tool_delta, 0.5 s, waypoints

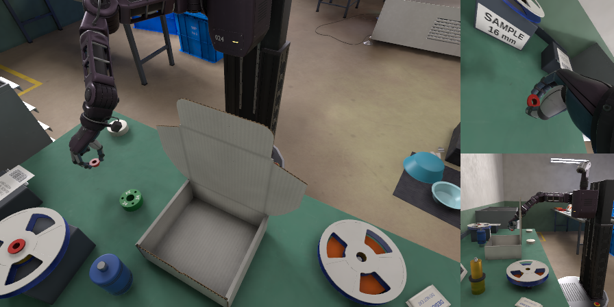R -408 561 476, -1 100 0, -78 -1 -63, 24, tips 13 19 105, 20 55 105, 5 57 106, -8 35 51, -18 34 46. Base. Camera 617, -1 74 67, 100 1 0

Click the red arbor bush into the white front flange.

R562316452500500444485t500507499i499496499m500497499r500500500l500500500 B500500500
